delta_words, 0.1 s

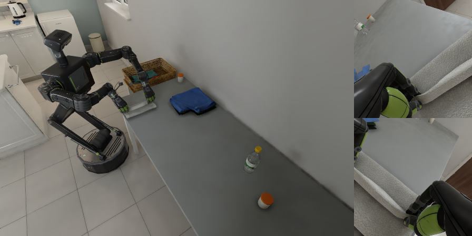R -419 971 1088, 16 98 11, 70 -3 -71, 1, tips 16 34 125, 19 52 126, 5 49 125, -12 47 122, -28 49 109. L -253 973 1182, 1 100 0, -48 0 88, 1, tips 15 -31 124, 21 -48 125, 4 -47 125, -13 -47 122, -28 -49 109. Base. Camera 1811, -1 70 71, 100 2 0

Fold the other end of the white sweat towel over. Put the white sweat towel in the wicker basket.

R left 4 down 1 away 6 open 20t499489499i503518501m499518500r499524501l499523501 L left 4 away 6 open 12t501504499i500481501m500477501r499476501l498477501
